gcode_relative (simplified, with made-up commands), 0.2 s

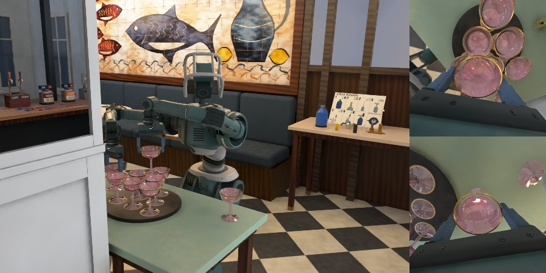R 437 -227 948, 0 0 -100, 1 -100 -1, 95. L 409 17 1083, 0 -1 -100, 78 -62 1, 94. Base. Camera 1434 1163 1512, -75 -61 -23, -63 77 2

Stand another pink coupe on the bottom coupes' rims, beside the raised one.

T1 G91 G1 X0.0 Y0.0 Z0.0 A0.0 B0.0 C0.0 S85.5
T2 G91 G1 X-0.1 Y0.0 Z-0.6 A0.0 B0.0 C0.0 S110.0
